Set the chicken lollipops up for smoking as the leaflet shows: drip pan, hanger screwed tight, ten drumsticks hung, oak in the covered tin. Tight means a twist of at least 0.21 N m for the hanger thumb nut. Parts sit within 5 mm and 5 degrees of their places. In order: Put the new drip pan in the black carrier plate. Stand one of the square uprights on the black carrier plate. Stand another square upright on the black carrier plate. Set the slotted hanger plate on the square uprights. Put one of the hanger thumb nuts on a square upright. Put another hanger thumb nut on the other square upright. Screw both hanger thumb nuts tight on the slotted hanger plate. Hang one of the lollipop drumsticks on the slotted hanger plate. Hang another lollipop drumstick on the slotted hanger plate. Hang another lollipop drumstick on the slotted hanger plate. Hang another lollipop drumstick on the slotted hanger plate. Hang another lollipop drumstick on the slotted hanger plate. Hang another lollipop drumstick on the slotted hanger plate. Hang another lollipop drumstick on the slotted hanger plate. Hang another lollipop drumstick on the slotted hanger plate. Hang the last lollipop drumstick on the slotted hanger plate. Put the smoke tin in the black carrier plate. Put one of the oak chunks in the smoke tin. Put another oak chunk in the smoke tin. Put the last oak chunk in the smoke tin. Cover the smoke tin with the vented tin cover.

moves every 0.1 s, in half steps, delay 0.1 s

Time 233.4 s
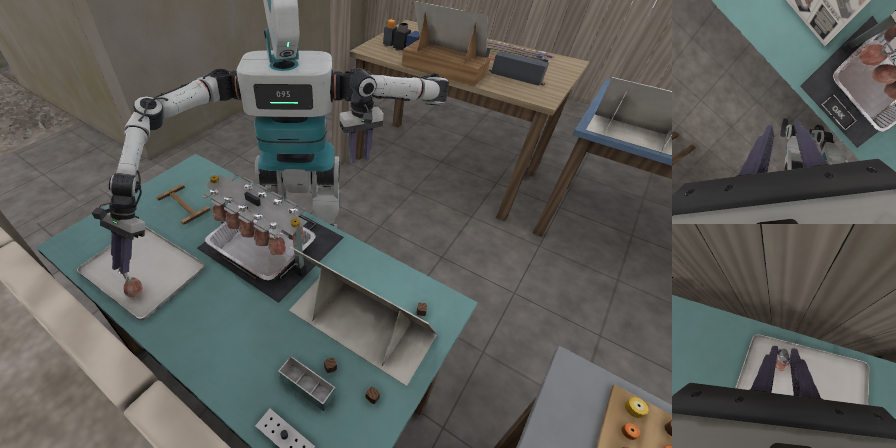C545 R338736438480588458411501545023e348663540 L520700529500600500405500468038e582656565

hold
hold
hold
hold
R517500517501502502500
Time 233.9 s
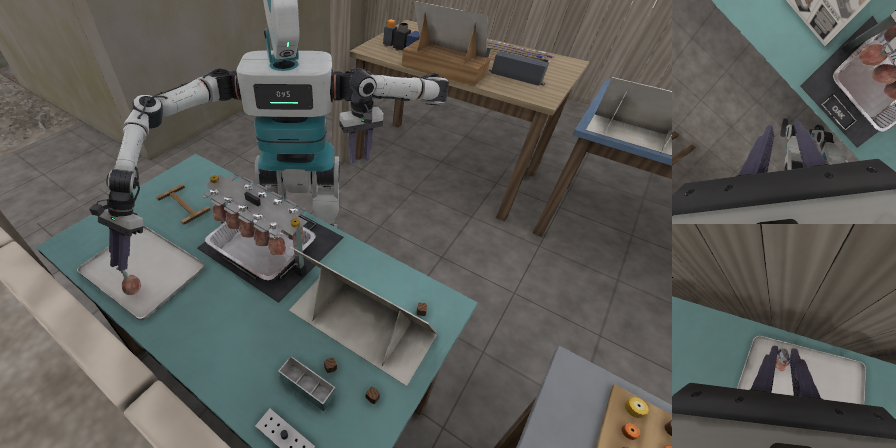C545 R338735438480588458411501545023e348662540 L520700529500600500405500468038e582656565

R535500539501506502500
R553498565500510500500e465464534
R570498585500514500500e468458537
R578500594502514499500e478464528
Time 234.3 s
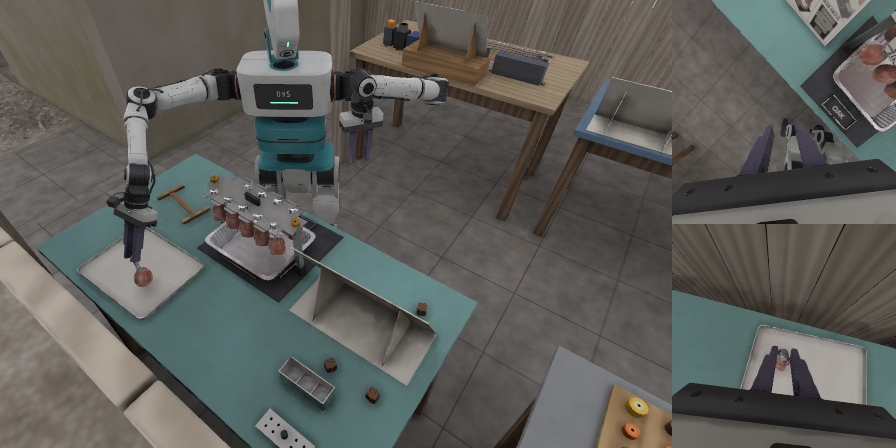C545 R347735448476588459413500550023e344658545 L520700528500600500405500468038e582656565

R580502593503514500500
R564502577503512500500
R544502555502510499500
R522516528
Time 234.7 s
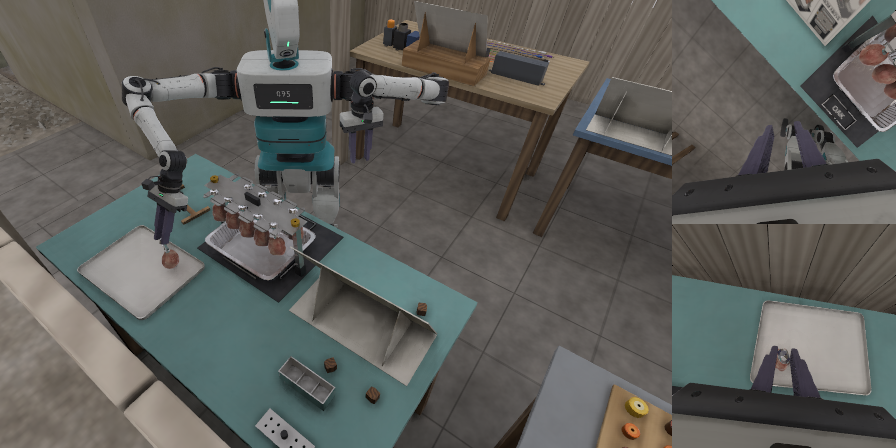C545 R362735467472588461418500558023e340651550 L520700529500600500405500468038e582656565

R509532509
R503530500e500524493
R500516500e494524499
R498506501
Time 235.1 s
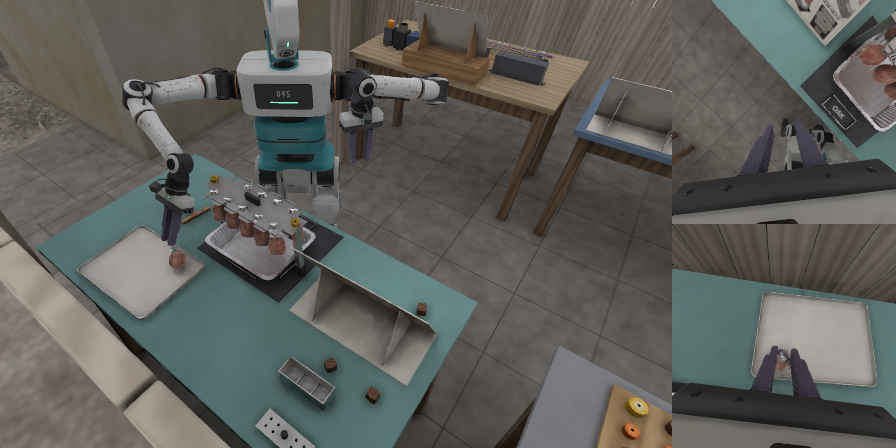C545 R364740469472588462419500559023e339655550 L520700528500600500405500468038e582656565

hold
hold
R500500500
R500504500
R500508500
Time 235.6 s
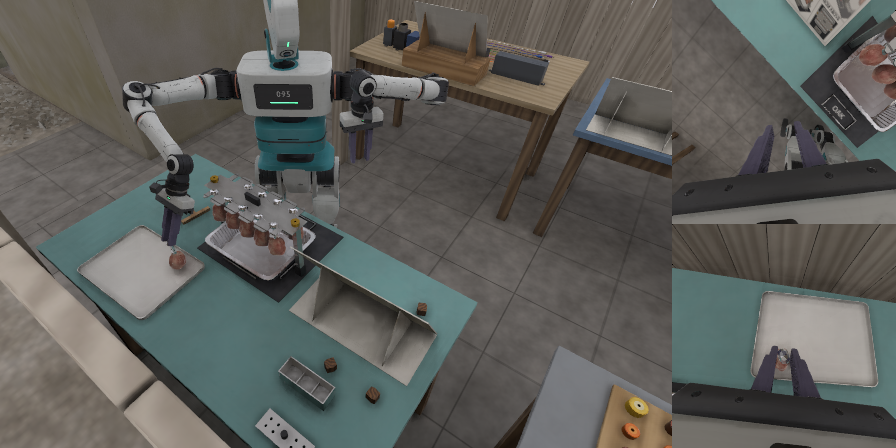C545 R364741469472588462419500559023e339656550 L520700529500600500405500468038e582656565

R500512500
R500512500
R500510500
R500514500
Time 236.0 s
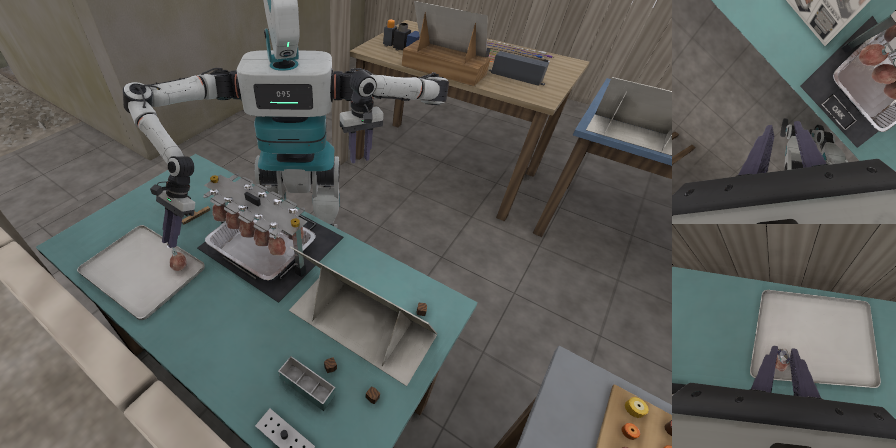C545 R364742469472588462419500559023e339656549 L520700529500600500405500468038e582656565

R500500500
hold
hold
hold
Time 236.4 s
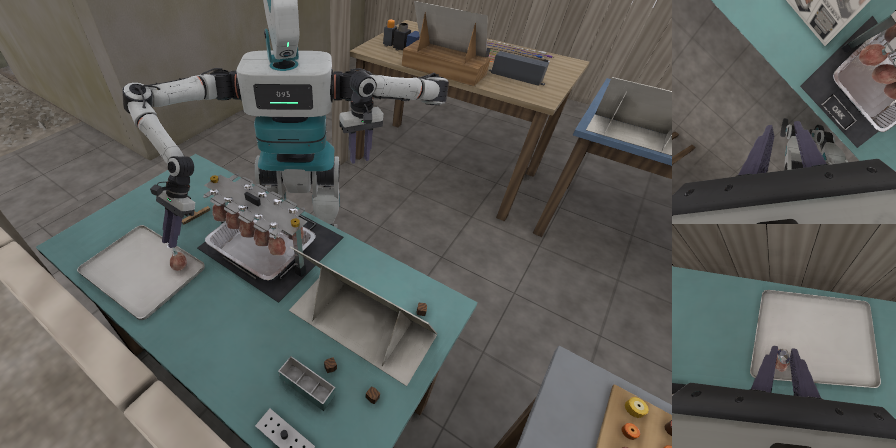C545 R364742469472588462419500559023e339656549 L520700529500600500405500468038e582656565

hold
hold
R500502500500500500518
hold
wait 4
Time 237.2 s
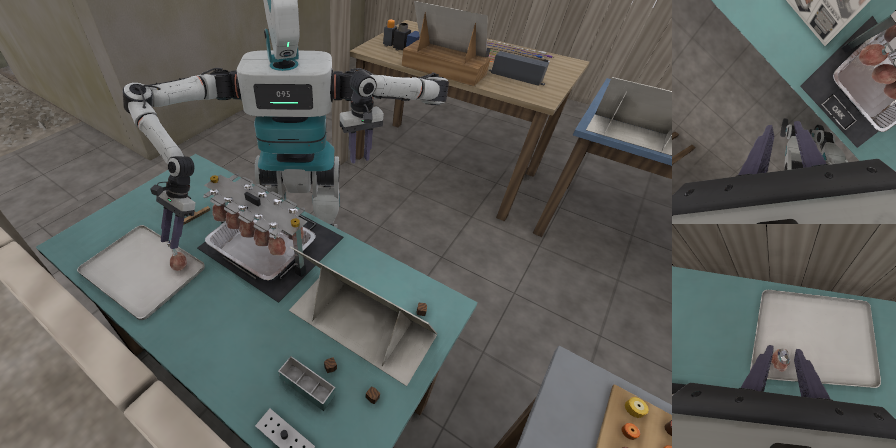C545 R364743469472588462419500559041e339657549 L520700528500600500405500468038e582656565

R501496502
R506480508
R510462515502504499500
R510460515501516492500
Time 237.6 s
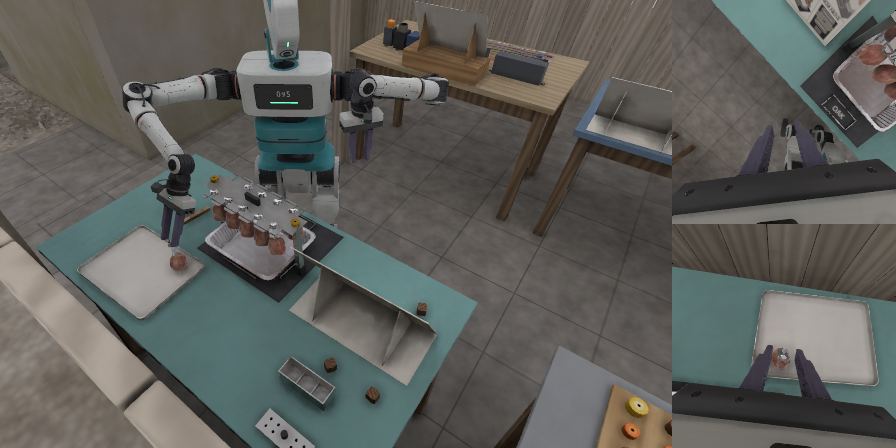C545 R365740470472588462419500559041e339656550 L520700528500600500405500468038e582656565

R508470511501532484500
R502484506502554474500
R500492500502570464500
R498498497502576462500e505504494
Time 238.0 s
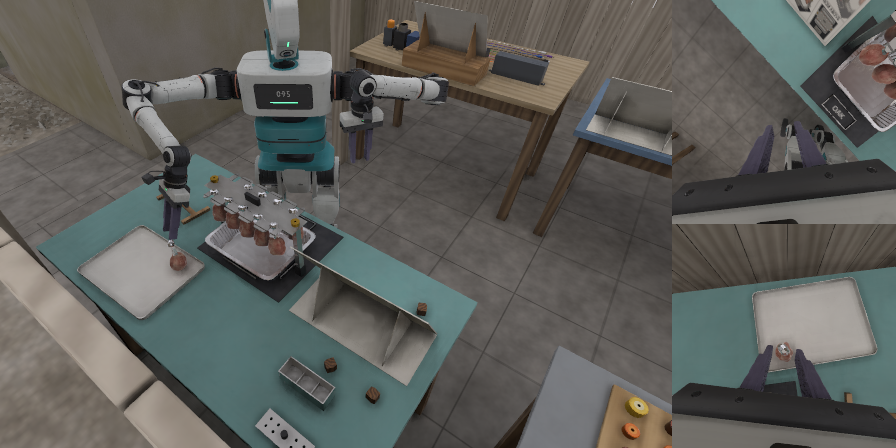C545 R366734472476593471443510581041e339654550 L520700529500600500405500468038e582656565

R497502495504578463500
R495500493507582468500
R495500496510584473500
R497500495513582476500
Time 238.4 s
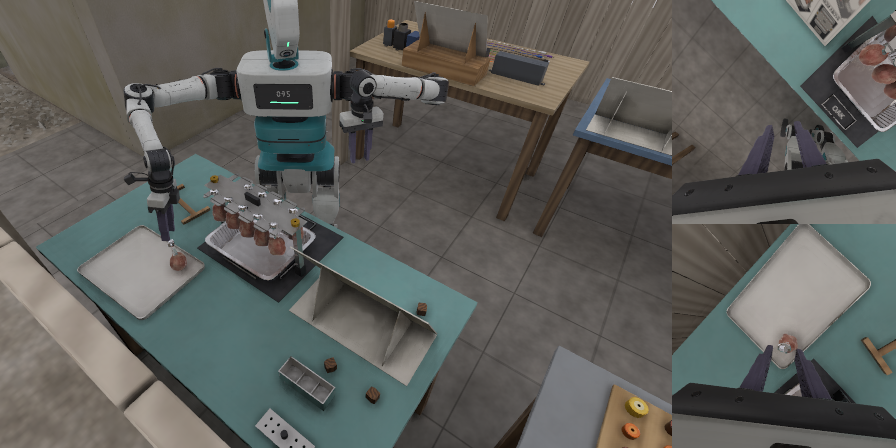C545 R365734471489599489512512598041e342656546 L520700528500600500405500468038e582656565

R497500495512576479500
R498500497510560483500
R499500498506542488500
R499500498504522495500
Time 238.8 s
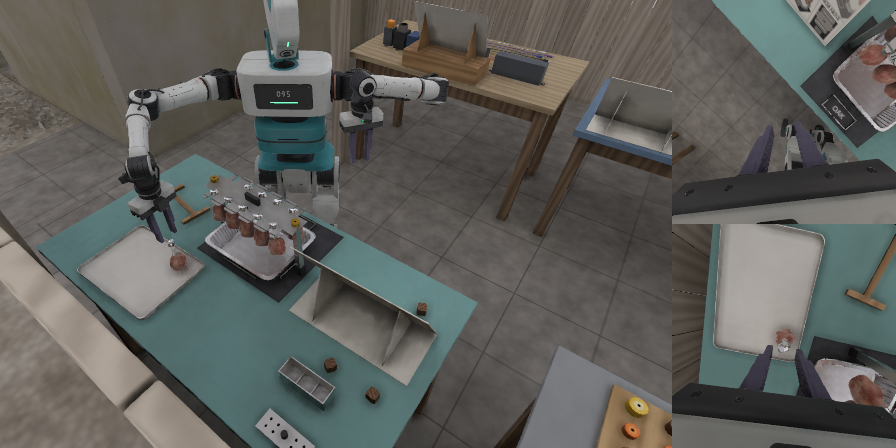C545 R365734470499600499554501584041e346658543 L520700528500600500405500468038e582656565

hold
hold
R500500500
hold
hold
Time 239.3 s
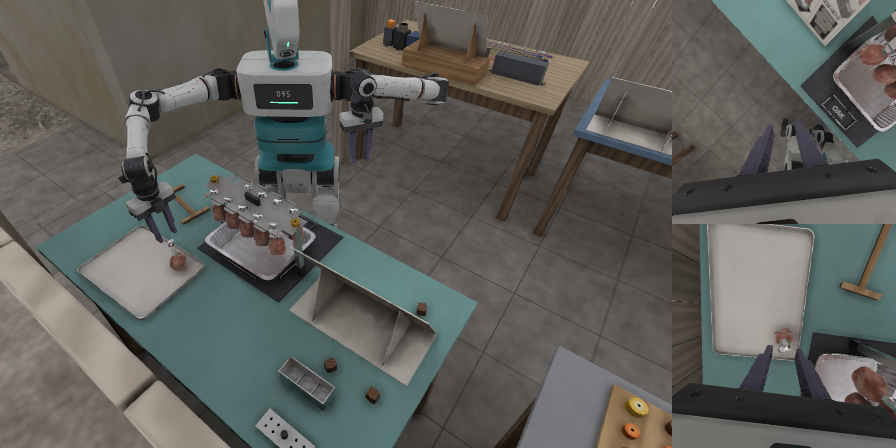C545 R365734470501600500559499581041e346659542 L520700529500600500405500468038e582656565

R502520499
R502540499
R500548500
R500540500
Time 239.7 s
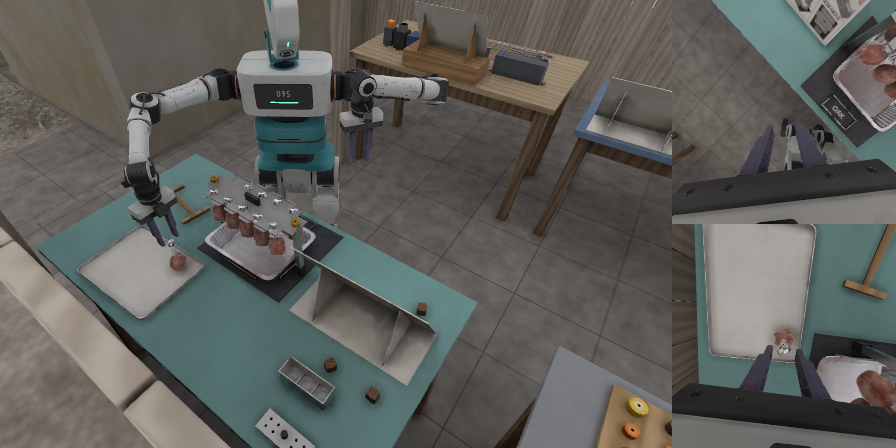C545 R365739470501600500559499581041e347661542 L520700529500600500405500468038e582656565

R500524500e503502498
hold
hold
hold
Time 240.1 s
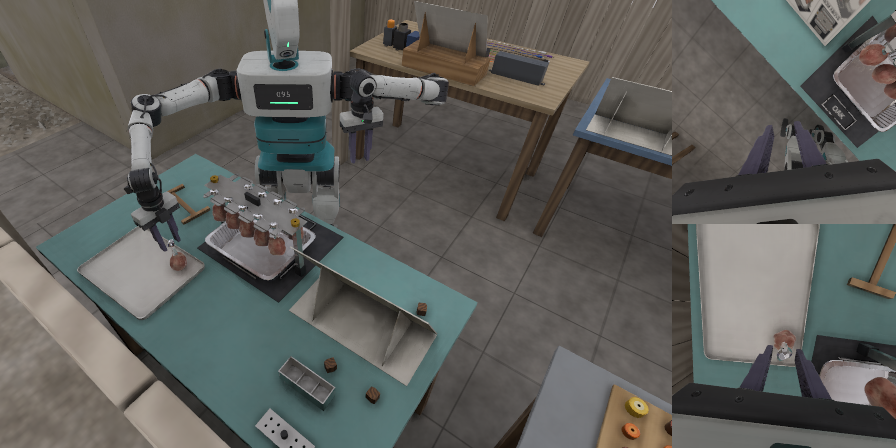C545 R365744470500600500559500581041e347662541 L520700529500600500405500468038e582656565

R500500500500500500479
hold
hold
hold
hold
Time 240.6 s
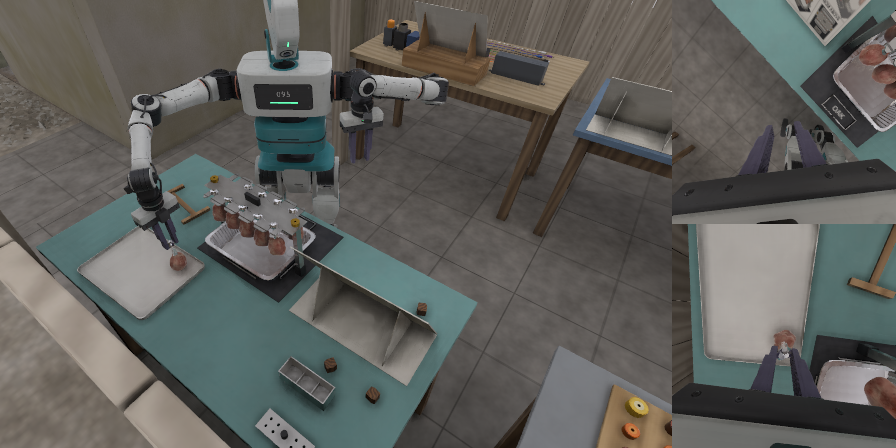C545 R365744470500600500559500581024e347662541 L520700529500600500405500468038e582656565

hold
R500496500500500500496
R498478501
R494452502502502499500
R485422506506504498500
R478398513512506499500
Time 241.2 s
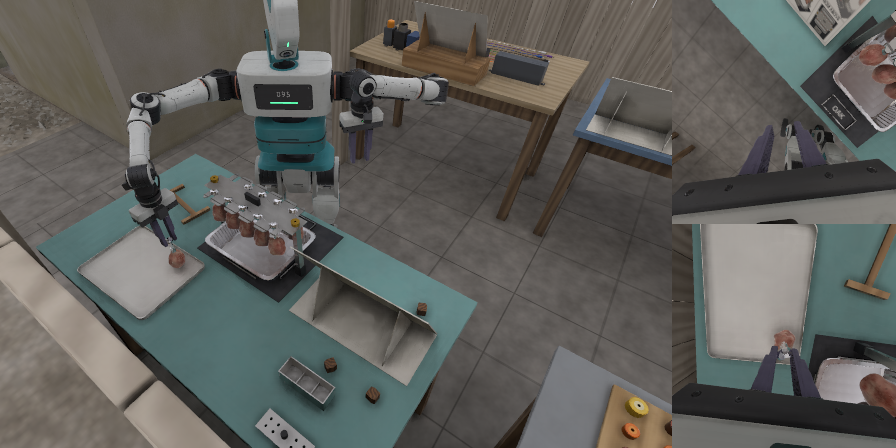C545 R365739470501600501559499581024e347660542 L520700528500600500405500468038e582656565

R485392535513500498500
R496402557512490499500
R513426584509476499500
R531450603506464498500
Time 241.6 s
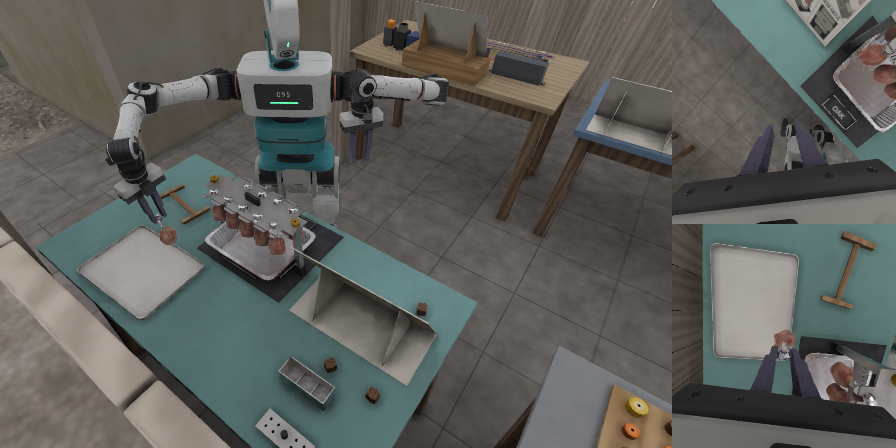C545 R362717477502600509558492581024e345651545 L520700528500600500405500468038e582656565

R544476611504456499500
R553494614502450499500
R556502615502448499500
R558504613502450499500e467500547
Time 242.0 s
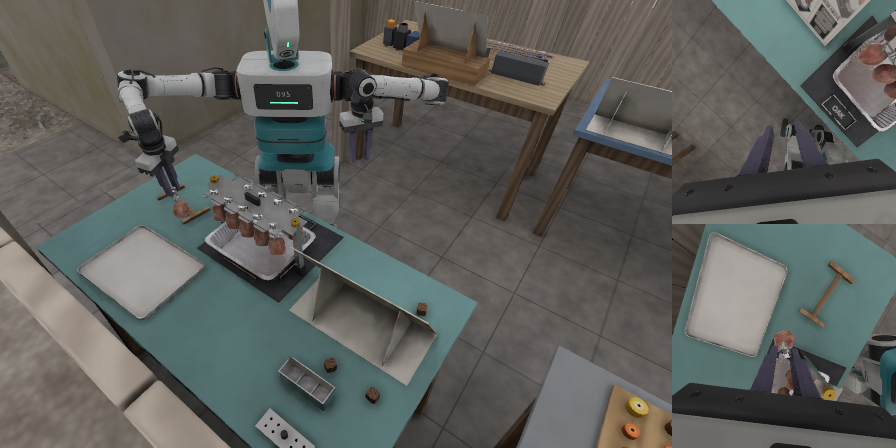C545 R370710501498599510530491595024e334649559 L520700529500600500405500468038e582656565

R558506613502450499500e476498539
R560506614500448497500
R564504612500448497500
R568504607500446497500
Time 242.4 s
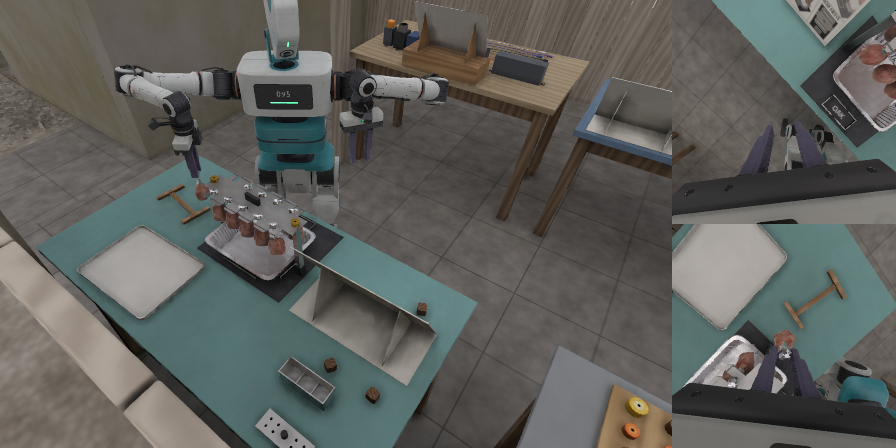C545 R383711525495600507492492599024e328649567 L520700529500600500405500468038e582656565

R580504590500444497500
R591502570500446497500e541462454
R596500533502450496500e560458436
R597498493501454494500
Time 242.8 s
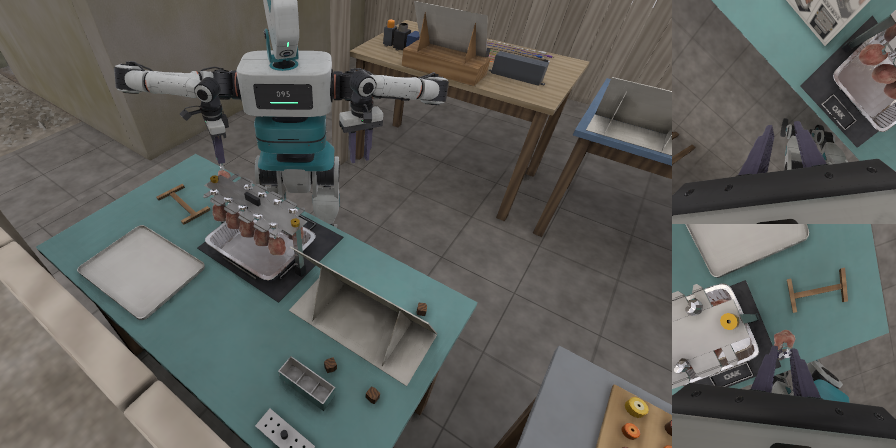C545 R399711545493600503453494588024e332644563 L520700529500600500405500468038e582656565

R592500453501454492500
R581500428499456488500
R553502429498466490500
R527504444497476492500
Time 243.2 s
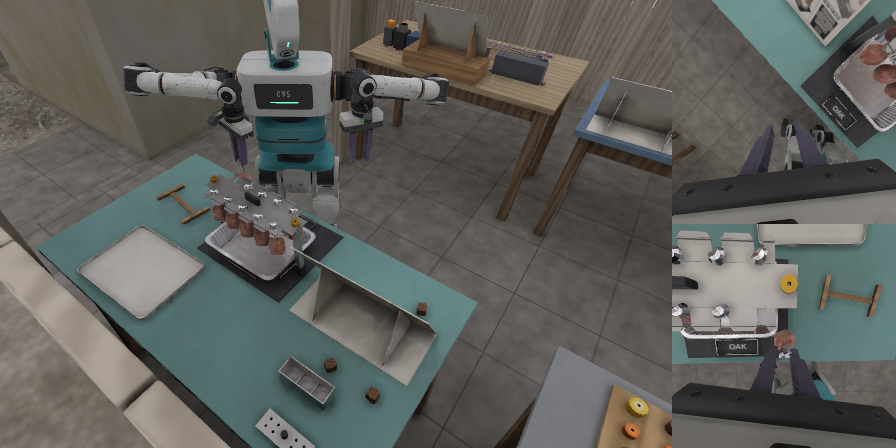C545 R418711537496600502426496567024e347641548 L520700528500600500405500468038e582656565

R510504469
R502502489499496498500
hold
hold
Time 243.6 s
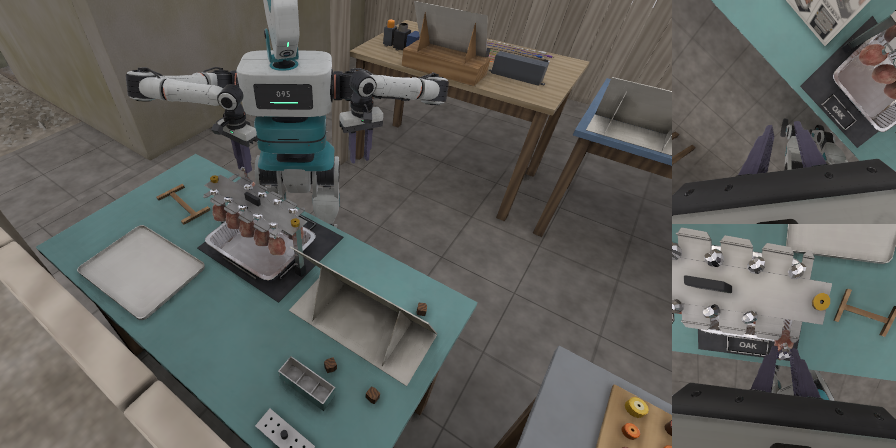C545 R421711529499600501419499558024e349643546 L520700528500600500405500468038e582656565

hold
R490500482
R476500463
R468500454
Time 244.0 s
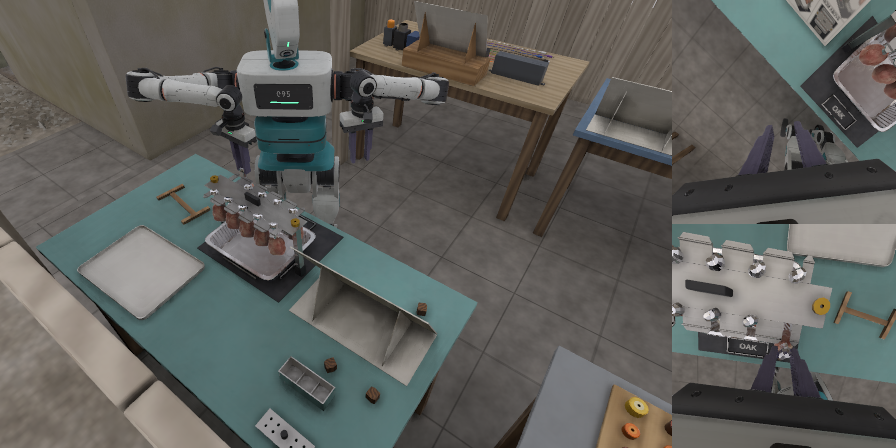C545 R420711526499600501418499558024e348643546 L520700529500600500405500468038e582656565

R467502453
R477510467
R490518485
R497514495497500500500
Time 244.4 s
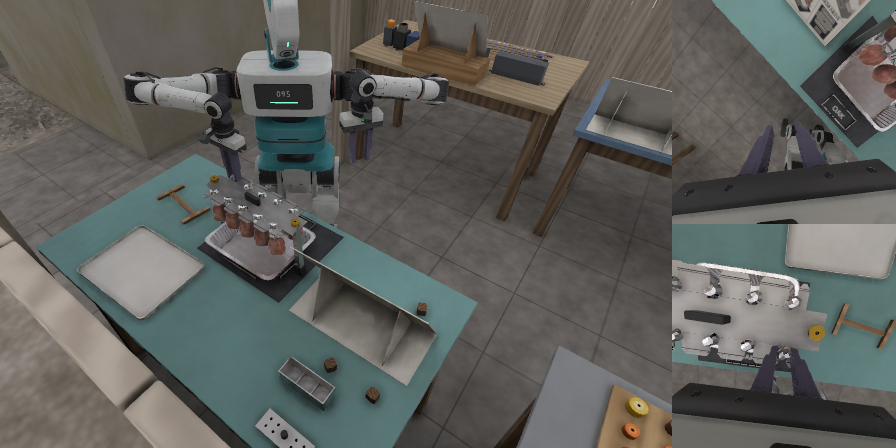C545 R414713518500600501418499558024e345646547 L520700528500600500405500468038e582656565

hold
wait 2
R500500500500500500515 L500500500500500500534
hold
hold
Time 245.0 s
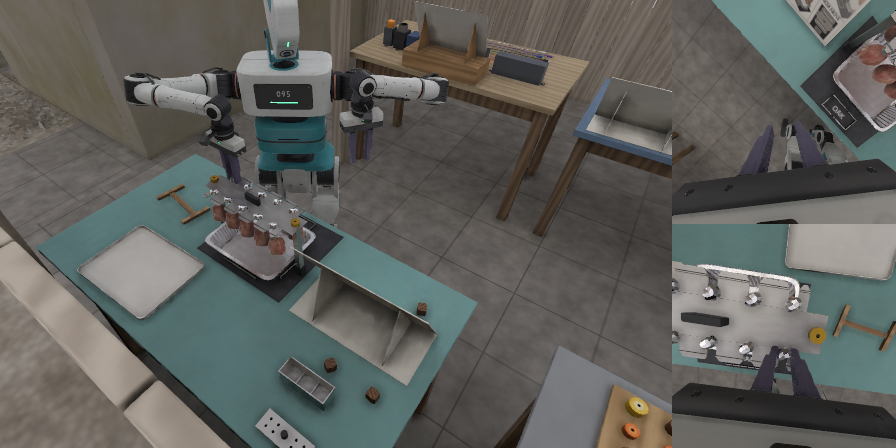C545 R414714518500600500418500558024e345647547 L520700529500600500405500468038e582656565

hold
hold
hold
R500496500 L503502498500498500500
R497478502 L518512490500488500500
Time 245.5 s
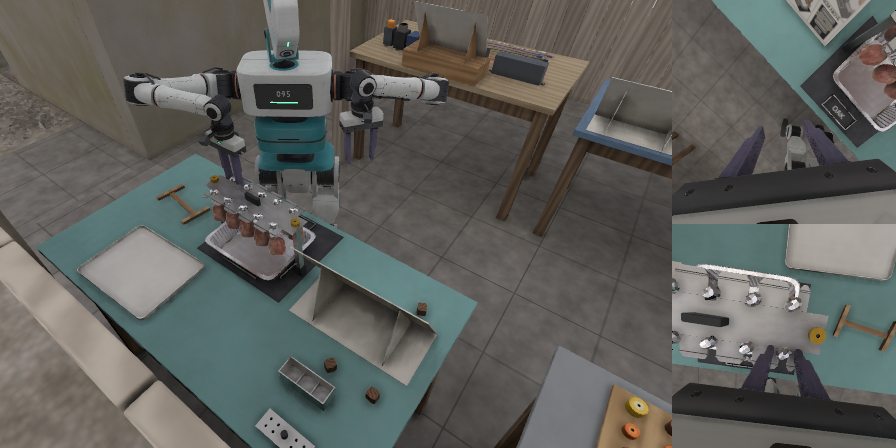C545 R414714518500600500418500558039e345647547 L520700529500600500405500468072e582656565

R487462506e492480516 L537526479500474500500
R458460520 L562546464500454500500
R428464533 L586560452500438500500
R403468543 L594566446499430498500
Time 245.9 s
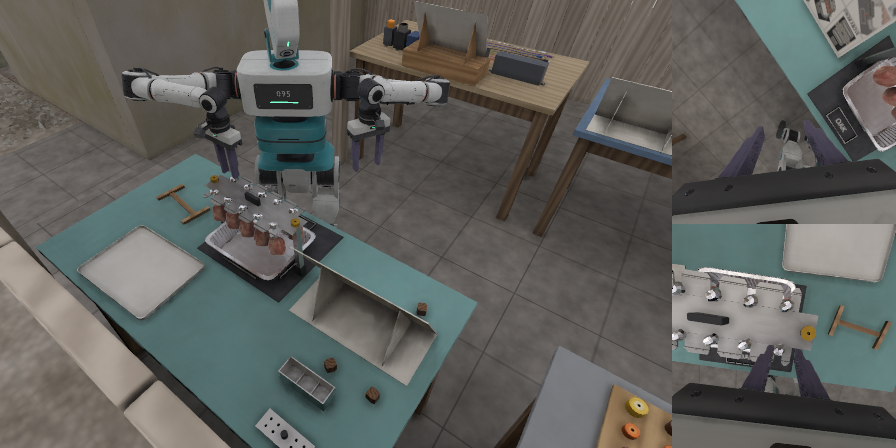C545 R407707521500600500418500558039e338645555 L531708522500600501417500445072e585661571

R397472548 L597570444499428498500
R413480539 L599570443499426498500
R441486527 L601570442499426498500
R470492513 L601572442499428498500
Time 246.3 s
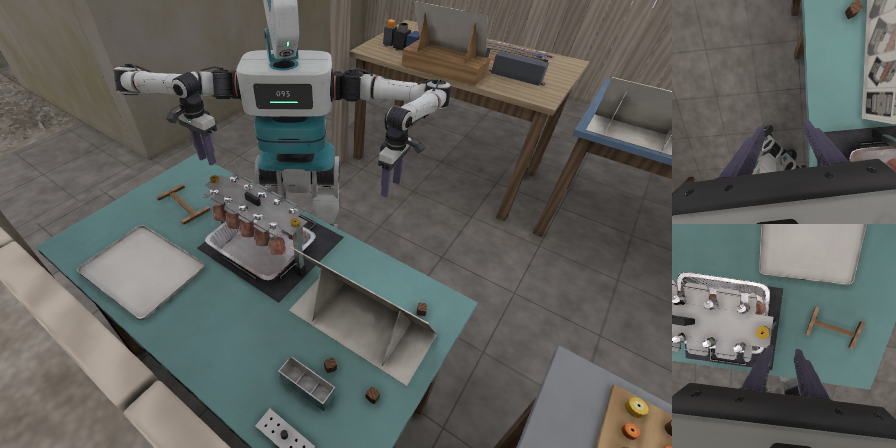C545 R388701530501600499419501558039e325651571 L552723510500600501458501409072e587666575

L601572442496428498500
L601570442496428498500
L599570443499428498500e487508468
L596568442499428498500
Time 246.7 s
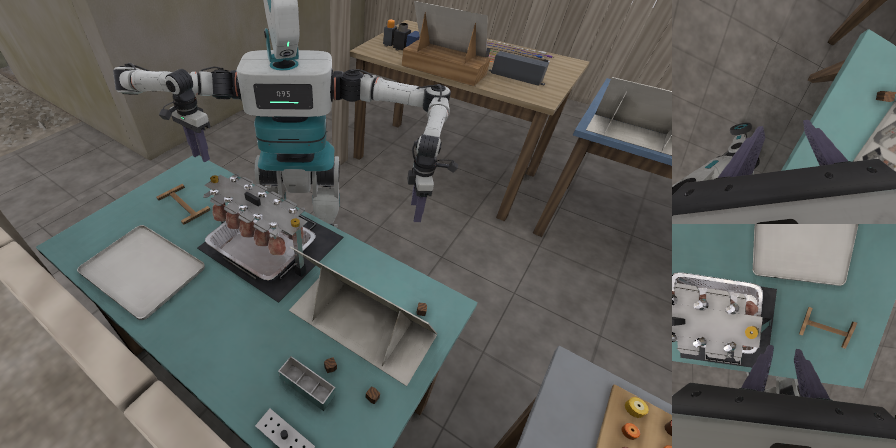C545 R385700531500600500418500558039e325650572 L574739498499600501512501401072e585669570

L591564446498432497500
L572552457498448497500
L547534469496464498500
L523516484496482498500
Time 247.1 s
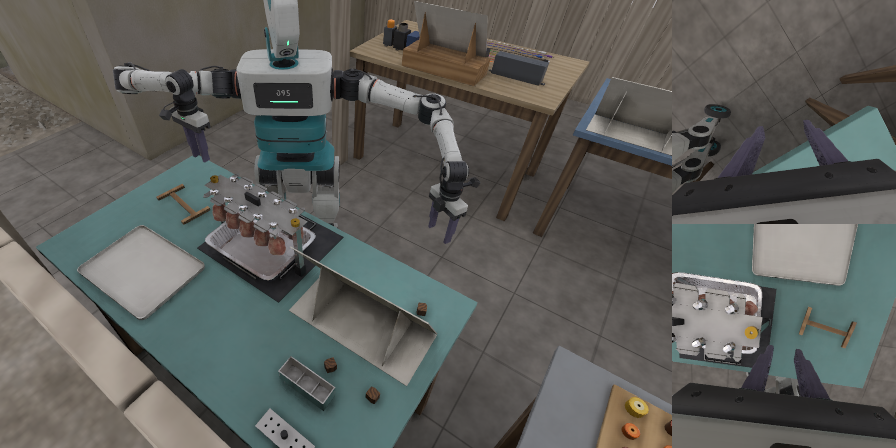C545 R385701531500600500418500558039e325650572 L592751488499600501554502416072e580673560

L507504493
L500500497499500498500
hold
B500500501
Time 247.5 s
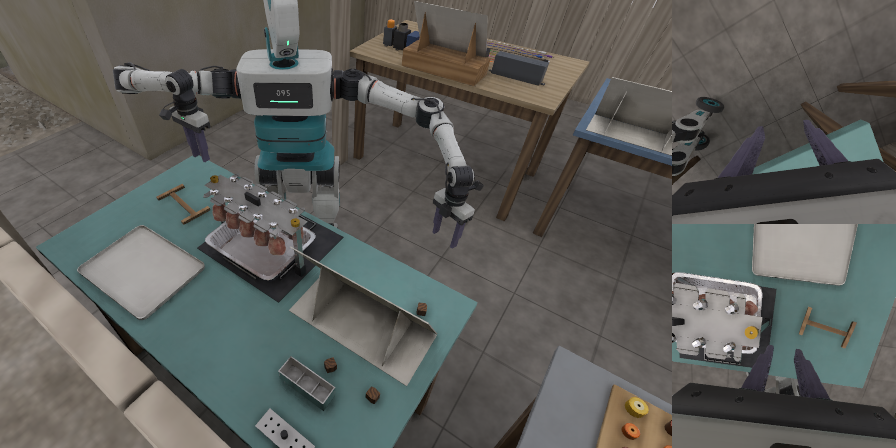C545 R385700531500600500418500558039e325650572 L594753487500600500558500418072e580673560

B496500507
B489500519
L502498503 B481499532
R502498503 L503498505 B473499545
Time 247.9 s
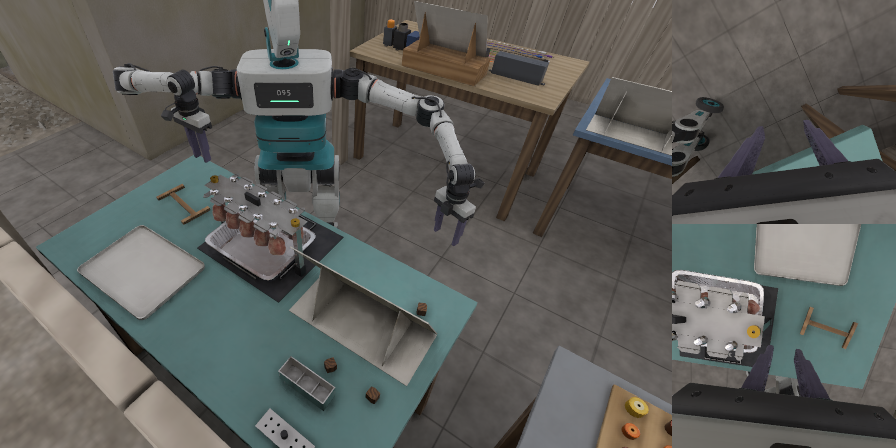C545 R389701531500600500416500555039e327650569 L598753495500600500561500421072e582673571

B467499555
L501500502 B463498564
L501500502500498500500 B460497569
R500500500 L500500503 B458497573
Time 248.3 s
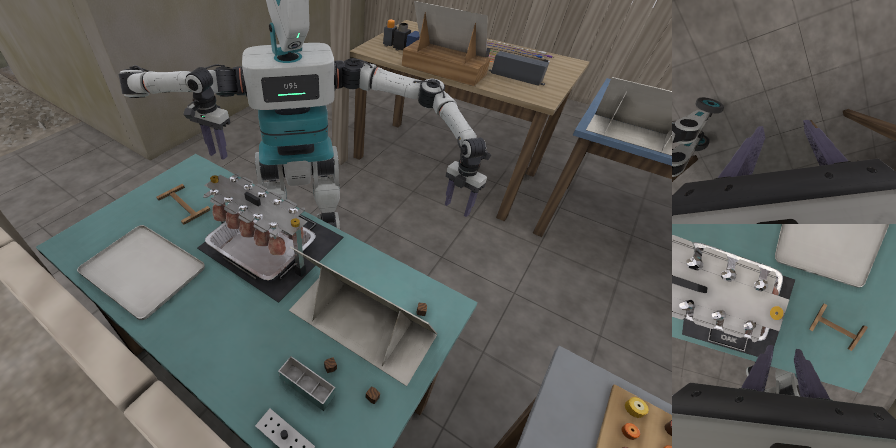C545 R402700535500600500409500542039e334650564 L614753531500600500572500431072e587673600

B457497573
B458497572
B461498567
B466498560
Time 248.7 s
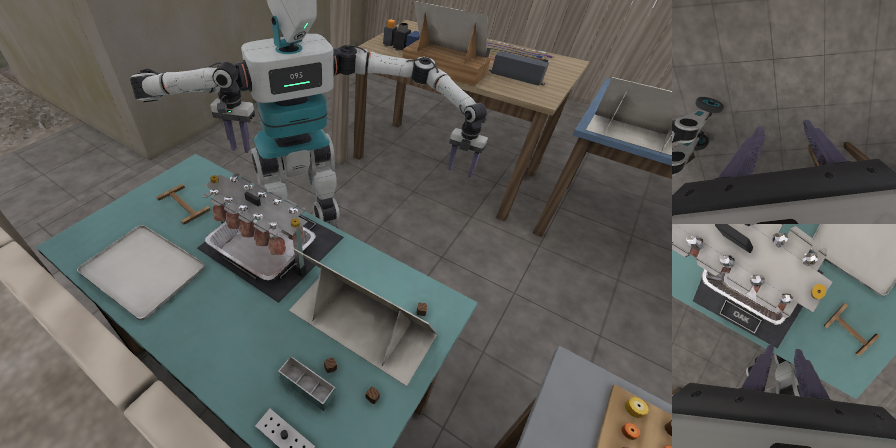C545 R419700544500600500402500520039e347650557 L627753588500600500586500449072e585673649

B471498550
L499500496 B477499539
B484500527
R499500498 B492500514
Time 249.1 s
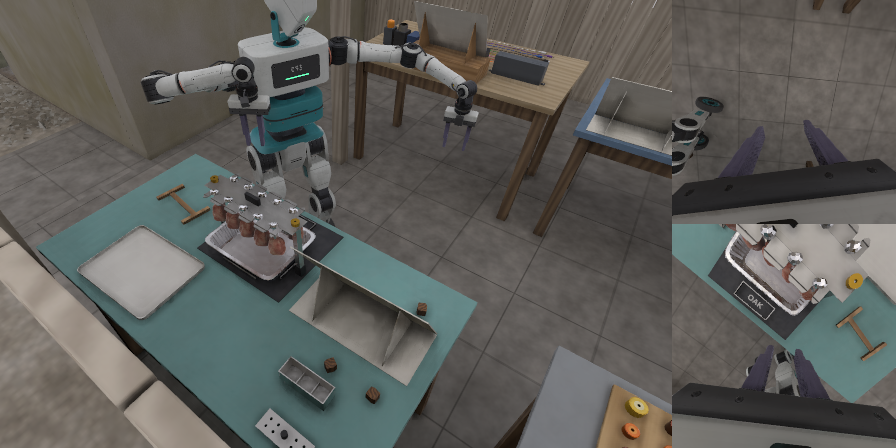C545 R429700553500600500400500504039e357650554 L628753629500600500593500464072e577673683

L499500496 B500500504
L499500496 B508500502
L500500497500502500500 B514500504
B520500507
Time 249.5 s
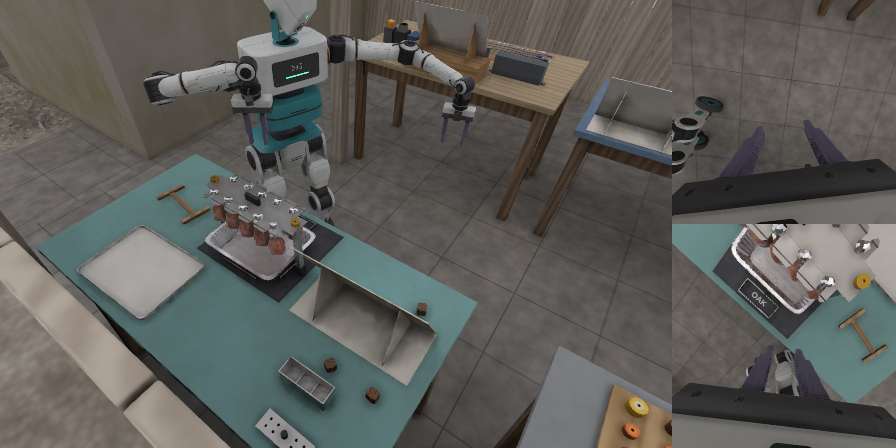C545 R432700552500600500400500502039e360650551 L629752634500600500594500466072e577673686

R500500500 B527500509
B533500511
B539501513
B544501515
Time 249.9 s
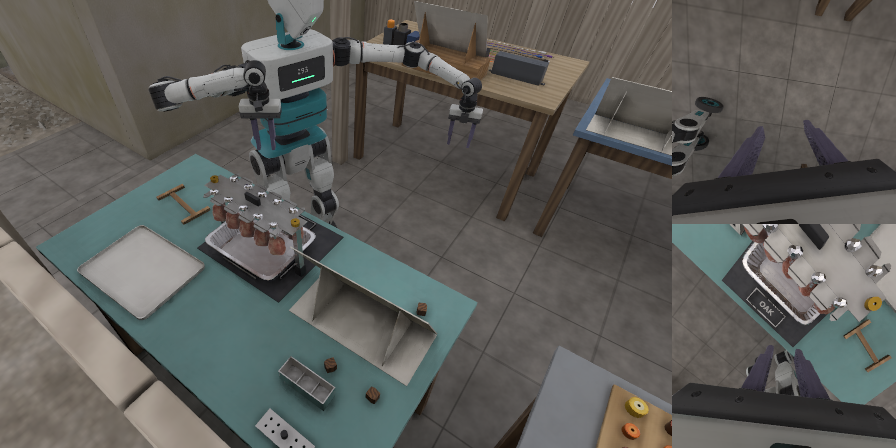C545 R441700543500600500400500499039e368650541 L635752630500600500595499468072e581673681

B549501517
B554501519
B559501520
L501502502 B562501521
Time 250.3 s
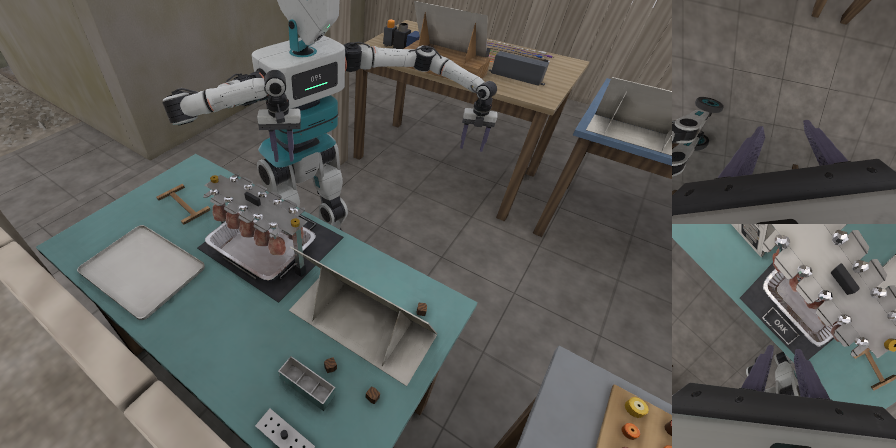C545 R459700526500600500400500494039e386650520 L649752622500600500596500473072e593673670

B565501522
B567501522
B569502523
B571502524
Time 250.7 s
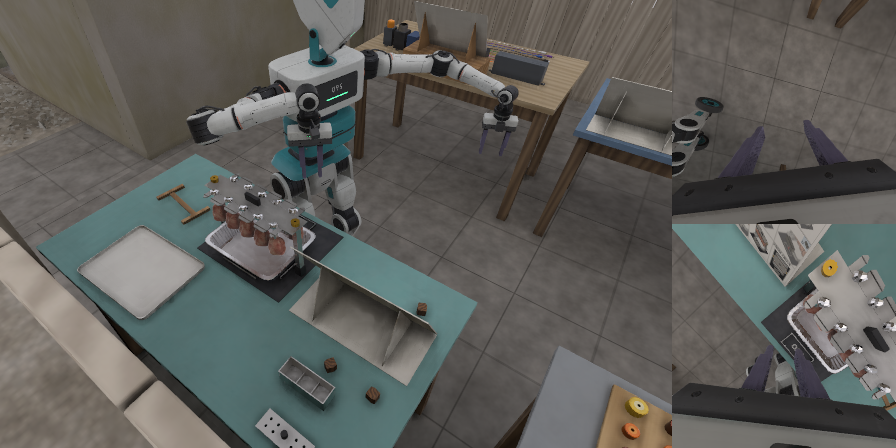C545 R485700504500600500401500487039e413650493 L668752613500600500598500479072e608673657

R503500500 B572502524
B571501524
B570501524
R498500501 L500500500 B569501523
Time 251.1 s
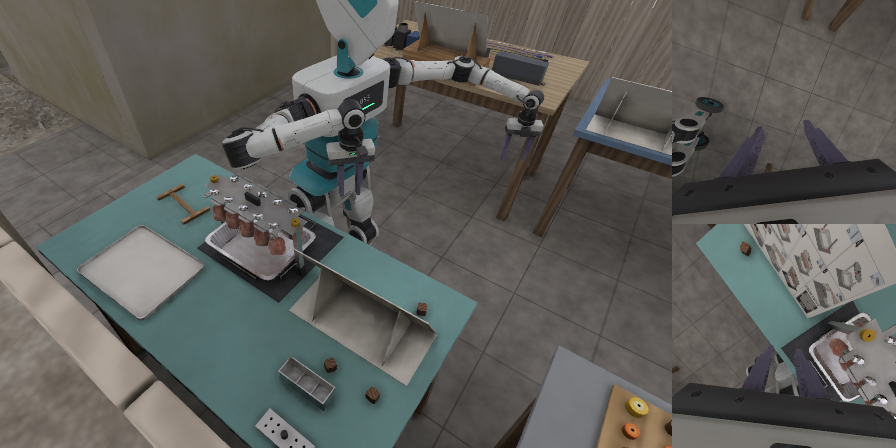C545 R515700482500600500402500480039e444650466 L689753604500600500599500487072e626673644

B568502522
B565502522
B562501521
B558501520
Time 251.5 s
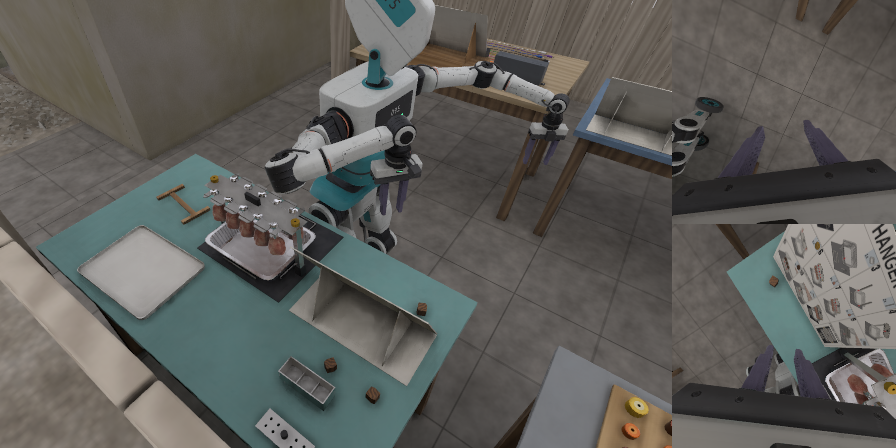C545 R545701463500600500404500473039e475650442 L710753597500600500600500494072e645673632

B554501518
L500500500 B549501516
B544500515
B538500513
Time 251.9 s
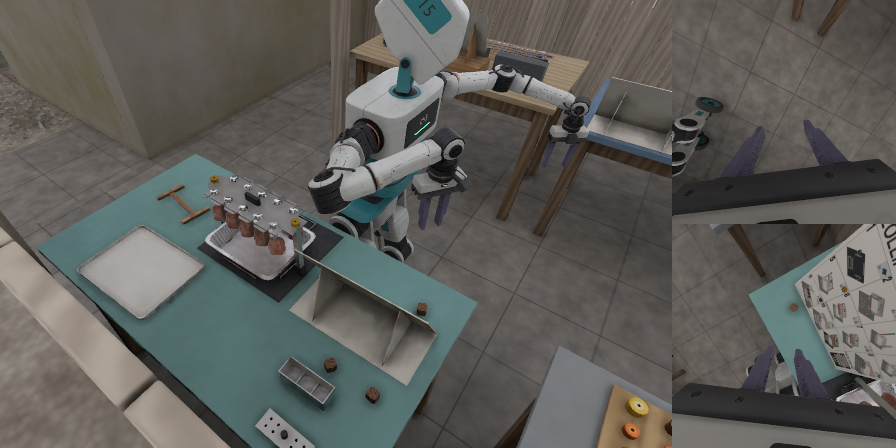C545 R573701448500600500406500467039e506650421 L729753592500600500600500500072e663673623

B533500511
B527501509
B520500507
B513500504
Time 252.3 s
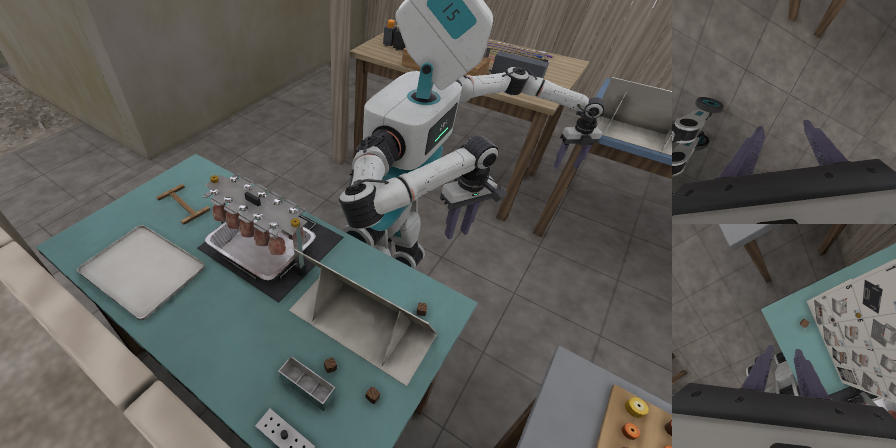C545 R586701442500600500407500464039e518650414 L738753590500600500600500503072e670673619

B506500502
B502500499
B500500495
B500500490
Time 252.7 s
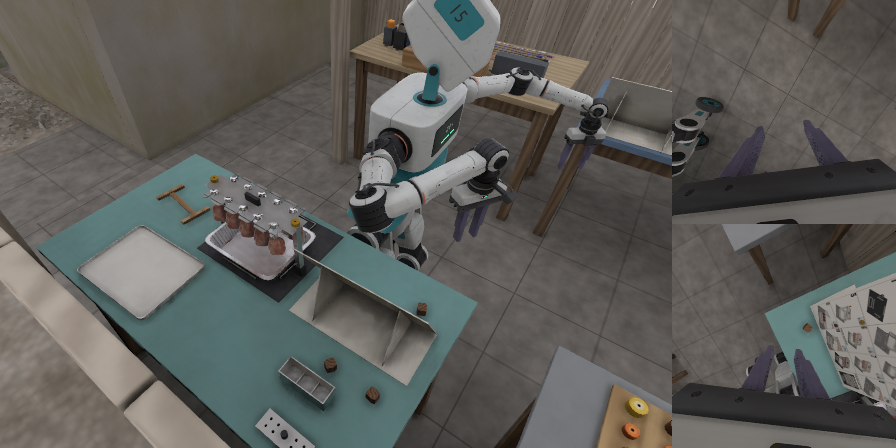C545 R589700440500600500407500464039e522650412 L741753590500600500600500503072e672673618

B500500485
B501500480
R499500498 L500500497 B501500475
B501500470
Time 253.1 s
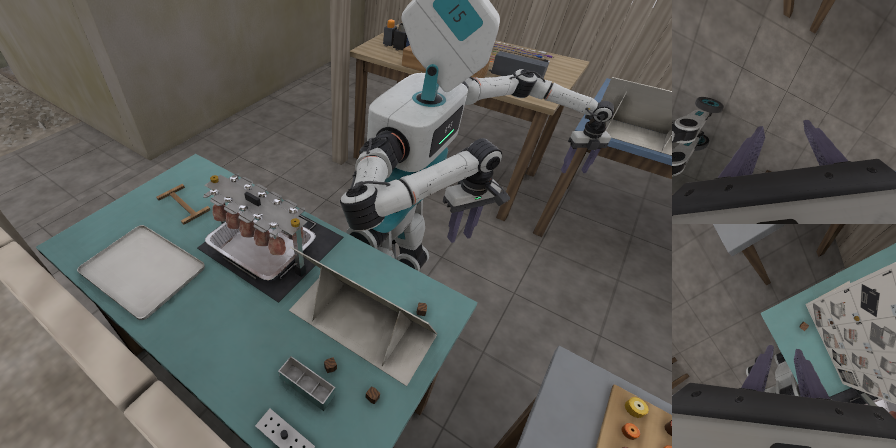C545 R584700438500600500405500469039e513650415 L743753580500600500600500498072e677673610

B500500465
R498500501 B500500461
R498500501 B501500456
L499500498 B501500452
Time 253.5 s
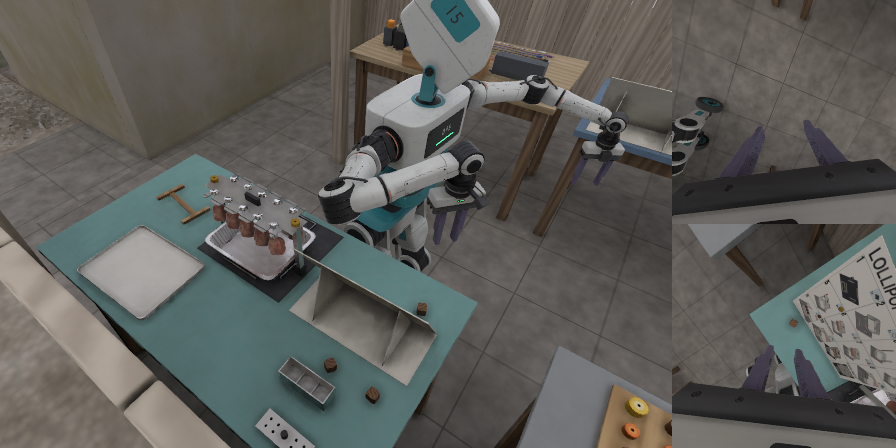C545 R574700436500600500402500478039e503650419 L746753561500600500599500489072e682673600

L500500497 B501500448
B501500444
B501500440
B500500437
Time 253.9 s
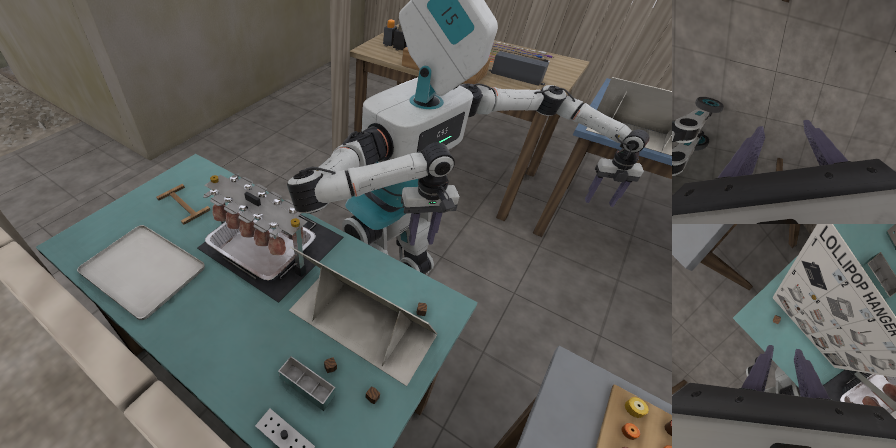C545 R557700435500600500400500494039e484650429 L746753531500600500596500473072e690674579

L499500498 B500500434
R498500501 B501500431
B502500428
B501500425
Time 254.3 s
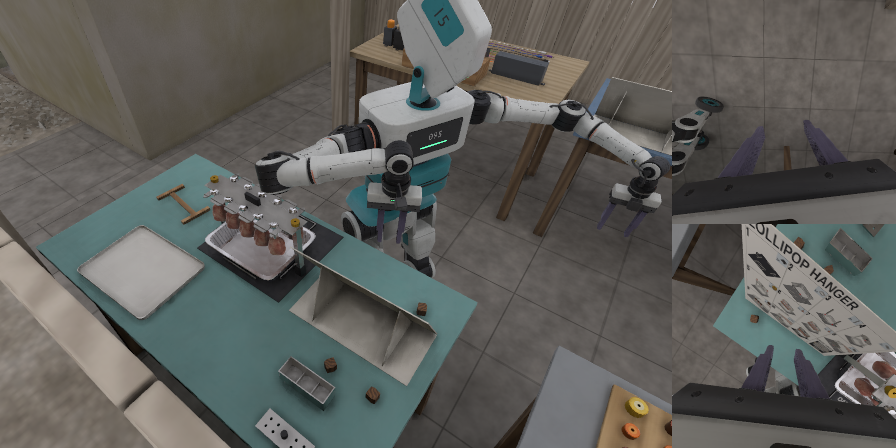C545 R532700438500600500401500517039e457650451 L739753487500600500588500452072e695674543

B501500422
B501500421
B501500419
B501500418
